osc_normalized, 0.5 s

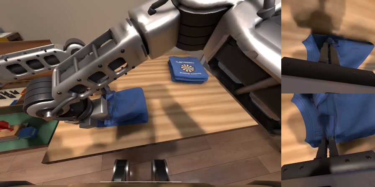R 288 137 865, 28 -16 -95, 15 -97 20, 7. L 421 157 863, 3 -20 -98, 15 -97 20, 4. Base. Head 0 49. Camera 118 0 1200, 66 0 -75, 0 -100 0

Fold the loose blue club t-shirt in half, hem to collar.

[0.002, 0.003, -0.006, 0.000, 0.000, 0.000, 0.89, 0.000, 0.005, -0.006, 0.000, 0.000, 0.000, 0.89, 0.000, 0.000, 0.000, 0.000, 0.000]
